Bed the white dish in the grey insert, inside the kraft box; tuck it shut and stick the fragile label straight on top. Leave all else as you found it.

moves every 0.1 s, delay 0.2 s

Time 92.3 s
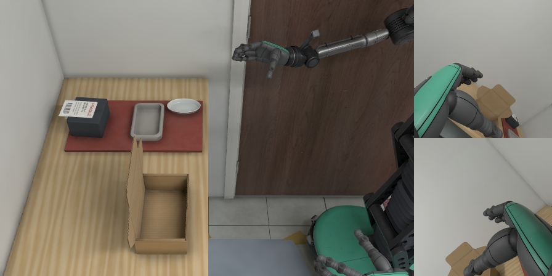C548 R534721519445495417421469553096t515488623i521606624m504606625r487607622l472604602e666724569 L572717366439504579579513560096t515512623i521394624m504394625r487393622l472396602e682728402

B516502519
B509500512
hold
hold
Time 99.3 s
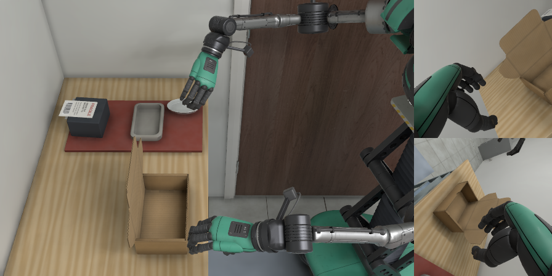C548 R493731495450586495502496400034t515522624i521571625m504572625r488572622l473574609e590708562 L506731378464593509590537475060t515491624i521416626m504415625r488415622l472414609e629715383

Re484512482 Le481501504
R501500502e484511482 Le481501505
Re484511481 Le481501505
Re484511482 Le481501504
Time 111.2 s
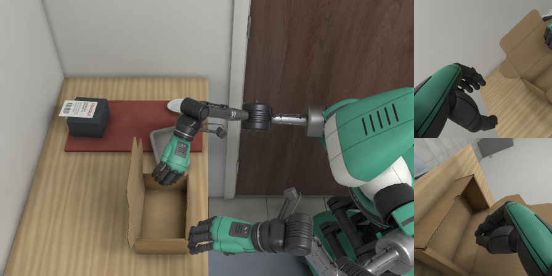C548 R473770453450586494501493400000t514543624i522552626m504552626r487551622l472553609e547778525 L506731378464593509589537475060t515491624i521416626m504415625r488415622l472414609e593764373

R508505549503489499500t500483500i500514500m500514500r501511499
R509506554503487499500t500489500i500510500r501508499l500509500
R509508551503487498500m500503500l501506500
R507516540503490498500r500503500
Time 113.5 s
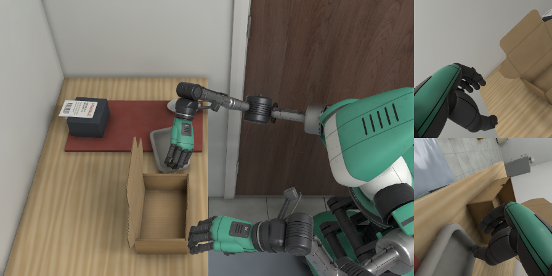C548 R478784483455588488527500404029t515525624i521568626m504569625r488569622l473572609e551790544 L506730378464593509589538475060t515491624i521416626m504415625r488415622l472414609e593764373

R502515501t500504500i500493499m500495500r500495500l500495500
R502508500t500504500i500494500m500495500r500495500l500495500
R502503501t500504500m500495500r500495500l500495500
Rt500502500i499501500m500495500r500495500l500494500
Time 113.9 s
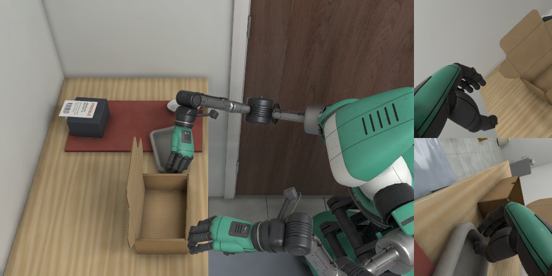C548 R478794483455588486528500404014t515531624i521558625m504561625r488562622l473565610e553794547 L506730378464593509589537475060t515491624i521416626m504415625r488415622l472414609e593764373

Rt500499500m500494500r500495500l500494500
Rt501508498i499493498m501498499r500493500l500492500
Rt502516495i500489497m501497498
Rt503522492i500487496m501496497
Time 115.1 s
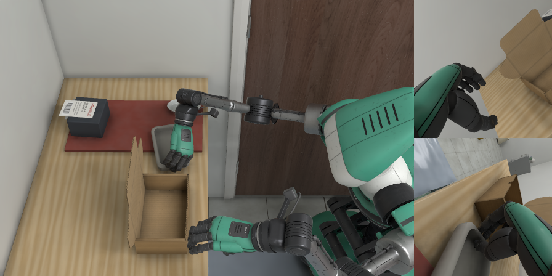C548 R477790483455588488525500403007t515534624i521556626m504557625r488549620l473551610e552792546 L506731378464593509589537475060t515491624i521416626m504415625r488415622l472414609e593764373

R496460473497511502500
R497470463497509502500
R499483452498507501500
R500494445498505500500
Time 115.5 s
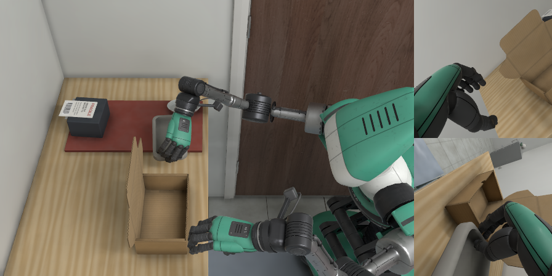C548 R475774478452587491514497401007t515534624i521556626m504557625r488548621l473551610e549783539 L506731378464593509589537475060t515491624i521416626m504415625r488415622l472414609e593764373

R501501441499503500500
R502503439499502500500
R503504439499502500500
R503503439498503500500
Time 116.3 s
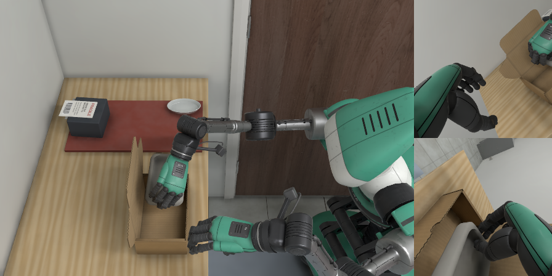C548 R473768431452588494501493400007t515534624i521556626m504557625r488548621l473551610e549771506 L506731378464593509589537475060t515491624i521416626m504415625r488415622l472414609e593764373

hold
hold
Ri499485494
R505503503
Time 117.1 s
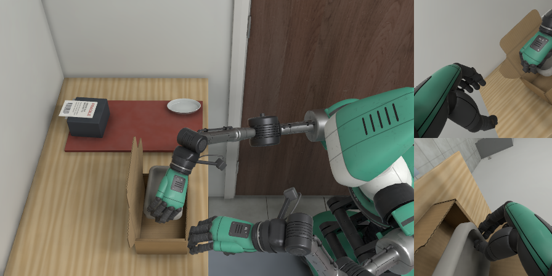C548 R473770423451587494500493400007t515534624i521556626m504557625r488548621l473551610e551769500 L506730378464593509589537475060t515491624i521416626m504415625r488415622l472414609e593764373

R502532500493500500500
R503531500493500499500
R503526502493500500500
R504522502494500500500
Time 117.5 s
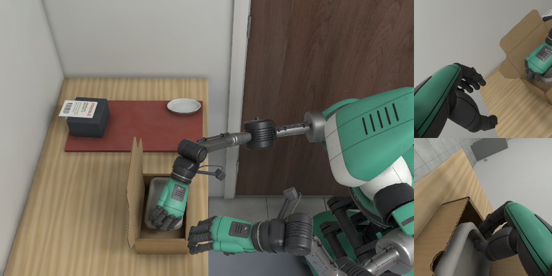C548 R473781422451586487500485401007t515534624i521556626m504557625r488548621l473551610e549780506 L506731378464593509589537475060t515491624i521416626m504415625r488415622l472414609e593764373

R503518503495500500500
R502515502495500500500
R502512502
R502509501498500500500
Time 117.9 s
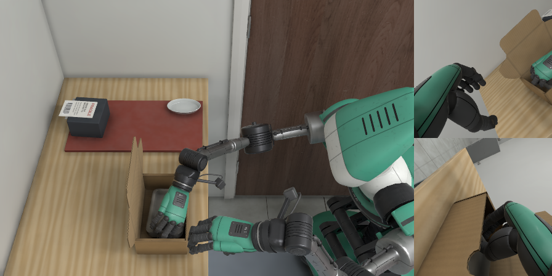C548 R473790421451585480500477403007t515534624i521556626m504557625r488548621l473551610e548790510 L506730378464593509589537475060t515491624i521416626m504415625r488415622l472414609e593764373

hold
R502503502
hold
hold
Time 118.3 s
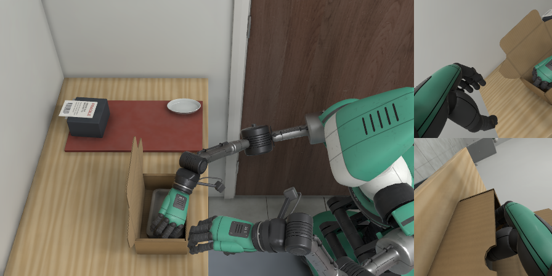C548 R473793421451584478500474403007t514535624i521556626m504558626r487549622l473551610e548793512 L507730378464593509589538475060t515491624i521416626m504415625r488415622l472414609e593764373

Rt502509497i500492497m500496498
R502502503t500499500i500499500m500499500
R502501504i500501500m500501500r500501500l500501500
R502499504t500498500i499502500m500502500r500502500l500502500
R502494503501500499500t500498500i500502499m500502499r500503500l500503500
R502486503503500500500t500497500i500502499m500502499r500504500l500504500
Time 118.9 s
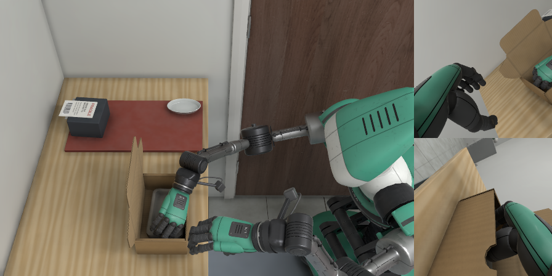C548 R473793422451584478500474403010t514534624i521558627m504559626r487550622l473552610e548794512 L506731378464593509589537475060t515491624i521416626m504415625r488415622l472414609e593764373

R503473504506500500500t501492500i500510499m500507499r500513501l500510500
R503464506508500500500t501487501i500514500m500512500r500517500l499518500
R504459511507503499500t501484501i500517500m500513500r500519500l499519500
R505461518505509498500t501483500i500517500m500514500r500519500l500521500
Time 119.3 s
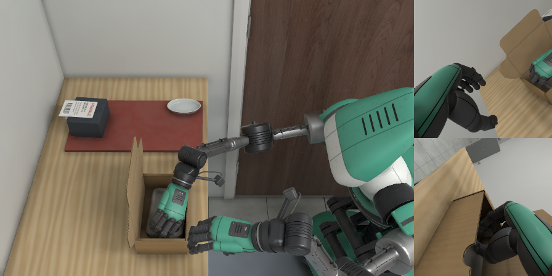C548 R472786423452586483499480402021t514528624i521564625m504564625r487559622l473559610e548789510 L506731378464593509589537475060t515491624i521416626m504415625r488415622l472414609e593764373

R506468529499518496500t500482500i500517500m500516500r500521500l500521499
R506476538493526495500t500482500i500517500m500518501r500517501l500519497e497496522
R505482544490531494500t500485500i500514500m500520500r500517500l500516495
R506483544489532494500t500486499i500514500m500517500r500517499l501509496
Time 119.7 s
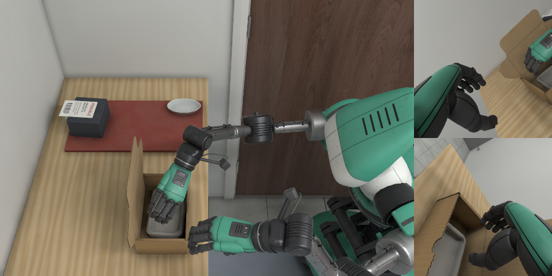C548 R474773429453588492487484402057t515510625i521583626m504580625r487581622l472584610e548778510 L506731378464593509589538475060t515491624i521416626m504415625r488415622l472414609e593764373

R507486544488532494500l501507497
R506489545488532495500i500505499l500505497
R505493548489532495500
R505496549489532496500i500501500
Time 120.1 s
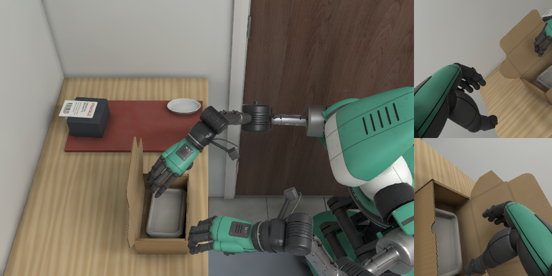C548 R476765449458591498441471424096t515491624i521602625m503603626r487603622l473599605e547780525 L506731378464593509589538475060t515491624i521416626m504415625r488415622l472414609e593764373

R504500550489533497500
R503504551489533498500e503505518
R503507552490533499500
R503508553490533499500
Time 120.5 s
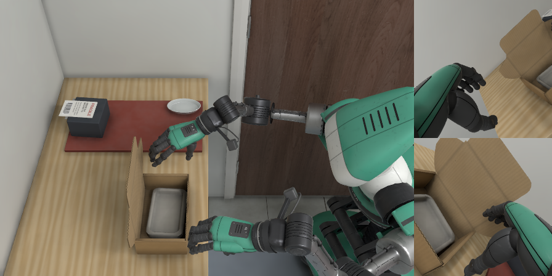C548 R477764469462592501414465463096t515490624i521604625m503603626r487604621l473599605e549783535 L506730378464593509589538475060t515491624i521416626m504415625r488415622l472414609e593764373

R503509552490533499500
R502509553490533499500
R502510553490533499500
R502510553490533499500
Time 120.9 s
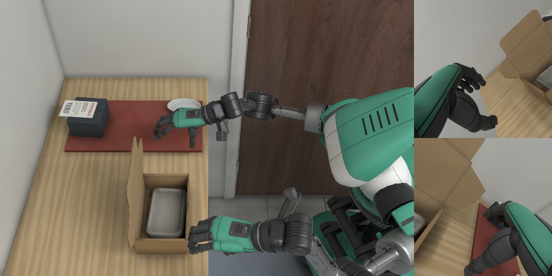C548 R479767490463593504408463511096t515490624i521603625m504603626r487604621l473599605e551785544 L506730378464593509589537475060t515491624i521416626m504415625r488415622l472414609e593764373

R503510553490533499500e502501505
R502510553490533499500e503493508
R502509551491532499500e508474518
R502509549491531499500e513458523
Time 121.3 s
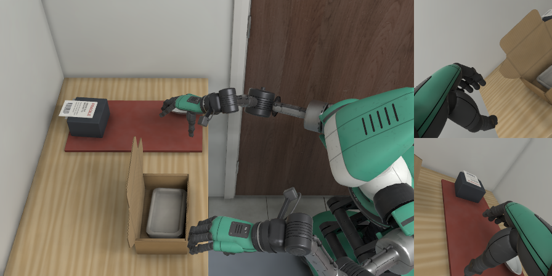C548 R479770511466594506423468556096t515490624i521603625m504603626r487604621l473599605e553787550 L506731378464593509589537475060t515491624i521416626m504415625r488415622l472414609e593764373

R503508552490532499500e515453520
R503510553489533499500e513458511
R502514551491533496500e507463500
R501517547492533494500e502466489 Le497495506
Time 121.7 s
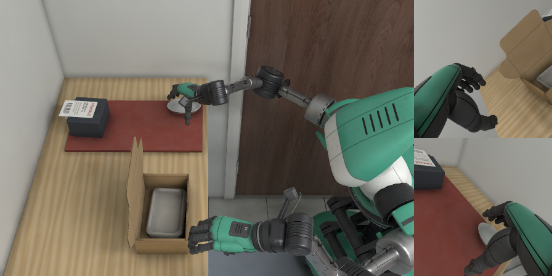C548 R480773531470595508455479587096t515490624i521603625m504603626r487604621l473599605e560773562 L507730378464593509589538475060t515491624i521416626m504415625r488415622l472414609e593764373

R501517538494528493500e495475481
R501514529496521494500e492483479
R501508516498512496500e490491480
R502503507499505499500e490494483
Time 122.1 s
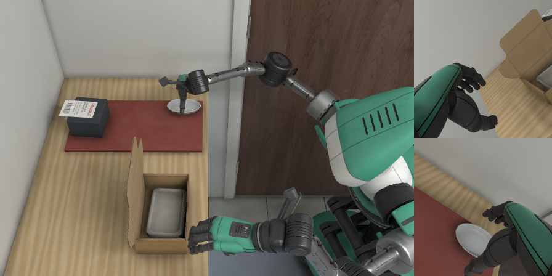C548 R480780548481598507494491599096t515490624i521603625m504603626r487604621l473599605e565761564 L506731378464593509589537475060t515491624i521416626m504415625r488415622l472414609e593765373

Re490500486
hold
hold
hold
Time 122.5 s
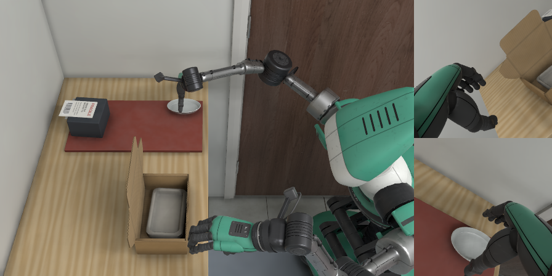C548 R481781551483598507501493600096t515490624i521603625m504603626r487604621l473599605e565758562 L506730378464593509589538475060t515491624i521416626m504415625r488415622l472414609e593764373

hold
R504507501499500495500t500503500i500499500r500498500l499497501e490497483
R506513502498500490500t500509501i500494501m500494500r500492500l500493503e488497480
R504519502497500487500t500513500i500489500m500489499r500487500l500488504e485497475
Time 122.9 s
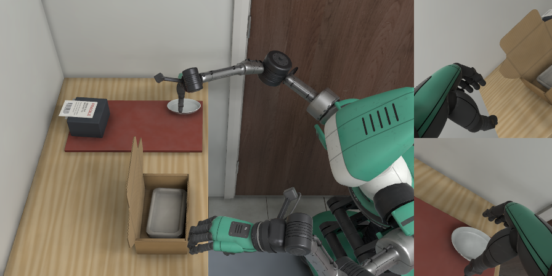C548 R480781551484598507501493600096t515490624i521603625m504603626r487604621l473599605e565758562 L506731378464593509589537475060t515491624i521416626m504415625r488415622l472414609e593764373

R502521502497500486500t500513500i500488500m500489500r500487500l500494502e482500471
R501519502498500489500t500511500i500490500m500489500r500488500l499496500
R502515501499500493500t500506500i500490500m500488500r500495500l499501499
R503509501t500502500i500496500m500495500r500495500l499502499
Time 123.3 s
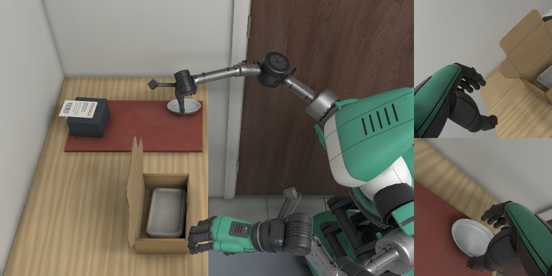C548 R482789551502600503500497600072t515505624i521590626m504592625r487590621l474584610e563757559 L506731378464593509589537475060t515491624i521416626m504415625r488415622l472414609e593764373

R503505501t500504500i500501500m501500500r500498500l499503498
Rt500511500i500499500m501500500l499504498
Rt501518499i500495500m500498499l499504498
Rt501518499i500492500m500496499r500497500l499504498
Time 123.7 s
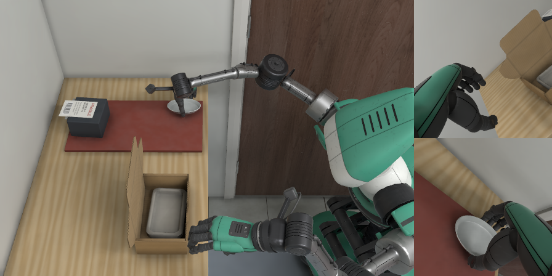C548 R482792551506600503500497600066t515506624i521588626m504587626r487585621l474582611e561758557 L506730378464593509589537475060t515491624i521416626m504415625r488415622l472414609e593764373

Rt500518498i500490499m500493499l499502498
Rl499501498
R503497500500500501500
R503491500500500502500r501496500
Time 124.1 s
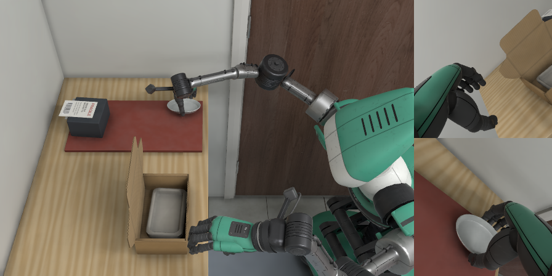C548 R482792551505600503500497600062t516510624i521587625m504587625r487585621l473584610e561758557 L506731378464593509589537475060t515491624i521416626m504415625r488415622l472414609e593764373

R503483496500498504500
R503477489500496505500
R502476476501490505500
R500480459501482504500e494489479
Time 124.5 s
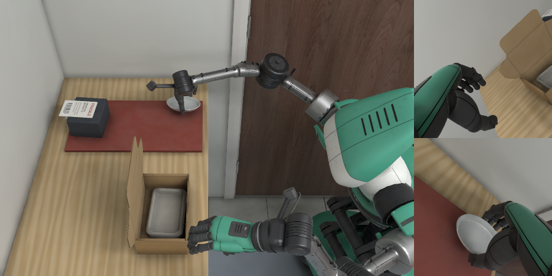C548 R482787550502600503498497600062t516510624i521586625m504587625r488585622l473584609e562757557 L506731378464593509589537475060t515491624i521416626m504415625r488415622l472414609e593764373

R499485446502475503500e492489476
R499487440503472502500e491490473
R500489439503471501500e489493471
R499489438502471501500e489493469
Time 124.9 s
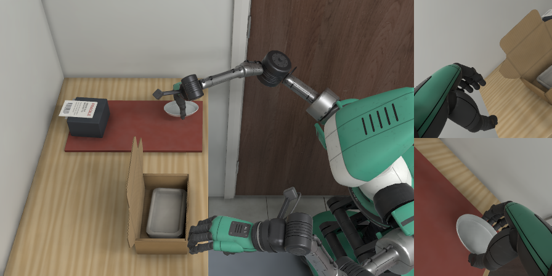C548 R480779533495600505472494596062t516509624i521586625m504587625r488585622l473584609e563752555 L506730378464593509589537475060t515491624i521416626m504415625r488415622l472414609e593764373

R499488438502471502500e488495468
R499488439502471502500e489495467
R500489439502472501500e489497465
R499490440502473501500e490496463
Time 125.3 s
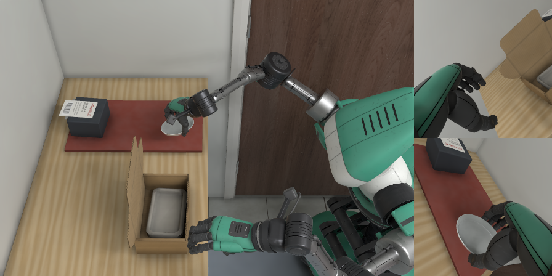C548 R479774508491599507437489577062t516509624i521586625m504587625r488585622l473584609e561749548 L506730378464593509589537475060t515491624i521416626m504415625r488415622l472414609e593764373

R499491440502474501500
R499494440502475501500
R499497440502477500500
R498501441501479500500e490506451
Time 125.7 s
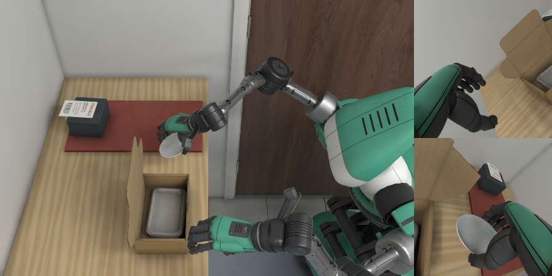C548 R477770483488599507413486547062t516509624i521586625m504587625r488585622l473584609e559746538 L506730378464593509589537475060t515491624i521416626m504415625r488415622l472414609e593764373

R498502442501481499500e493507447
R498504443501483499500e495510443
R500505449501485499500e497511444
R501505460501489499500t498518498i500491500
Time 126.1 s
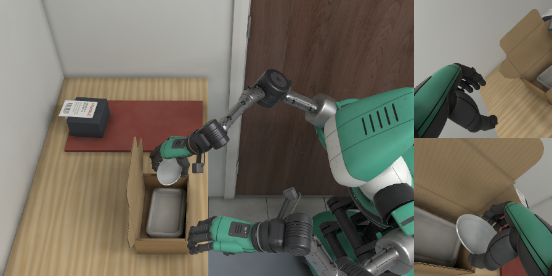C548 R476770458488599506403487520062t516509624i521586625m504587625r488585622l473584609e557746523 L506731378464593509589537475060t515491624i521416626m504415625r488415622l472414609e593764373

R501503476500493500500
R501502490
hold
R503501503500500500500
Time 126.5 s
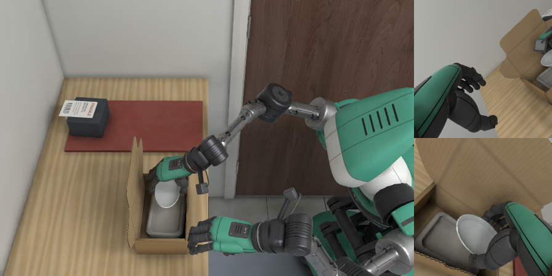C548 R475771443488599506401488506062t515509624i521586625m504587625r488585622l473584609e557747509 L506731378464593509589537475060t515491624i521416626m504415625r488415622l472414609e593764373

hold
Rt500518499
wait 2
R502500503
hold
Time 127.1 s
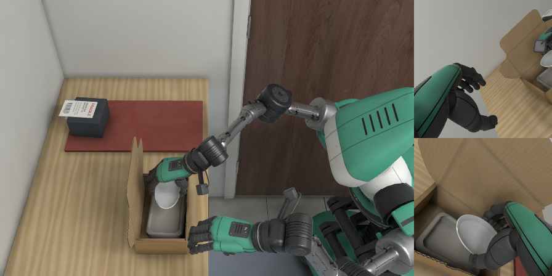C548 R475771443488599506401488505062t514509624i522586625m504587625r488585622l473584609e557747508 L506731378464593509589537475060t515491624i521416626m504415625r488415622l472414609e593764373

hold
hold
R502511499500500499500t501518498
R501522497500500497500
R500531496500500496500
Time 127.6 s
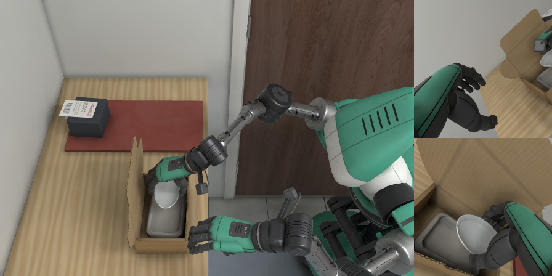C548 R475771443488599506401488506062t514509624i522586625m504587625r488585622l473584609e557747508 L506731378464593509589537475060t515491624i521416626m504415625r488415622l472414609e593764373

R499531497499500496500
R500527498499500496500
R501522500499500497500
R503517501500500497500
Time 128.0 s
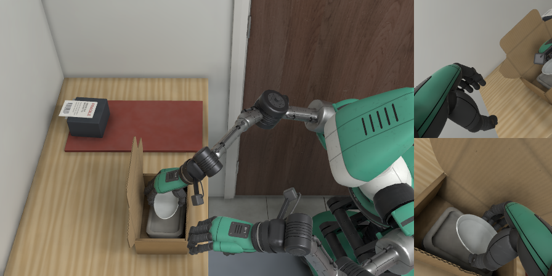C548 R473782441494600506400493506062t515509624i522586625m504587625r488585622l473584609e555752507 L506731378464593509589537475060t515491624i521416626m504415625r488415622l472414609e593764373

R503514502500500498500
R503508502
R503504503
hold
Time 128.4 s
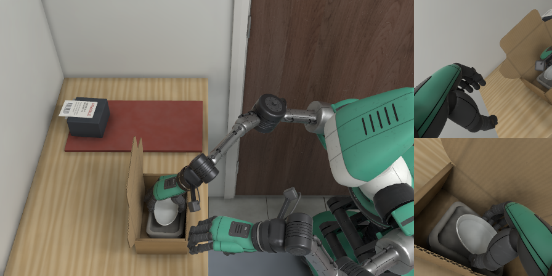C548 R473789440497600505400497506062t515509624i522586625m504587625r488585622l473584609e553756506 L506730378464593509589537475060t515491624i521416626m504415625r488415622l472414609e593764373

hold
hold
R503501502
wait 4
R503501502
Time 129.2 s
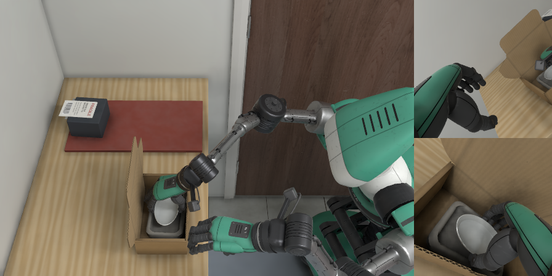C548 R473789440498600505400497506062t515510624i522586625m504587625r488585622l473584609e553756506 L506731378464593509589537475060t515491624i521416626m504415625r488415622l472414609e593764373

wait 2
Rt500512499i500494500m499496500r500497500
R503502502t500504500i500498500m500499500r500499500
Rt500499500i500501500m500501500r500501500l500501500
R503503502t500499500i500501500m500501500r500502500l500502500
Rt500498500i500502500m500502500r500502500l500503500
Rt500498500i500502500m500503500r500503500l500503500
Rt500493500i500505500m500505500r500505500l501504500
R503502502t500492500l501505499
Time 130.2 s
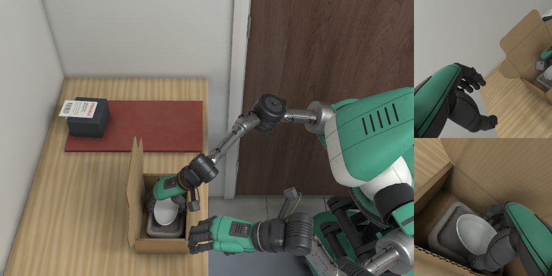C548 R473789440497600505400497506066t516508624i522589625m504589625r487587622l472586609e553756506 L506730378464593509589537475060t515491624i521416626m504415625r488415622l472414609e593764373

Rt499492500i499502500m500502500
Rt499494500i499499500m500499500l499503499
R503502502m500498500
R503501502500500500500
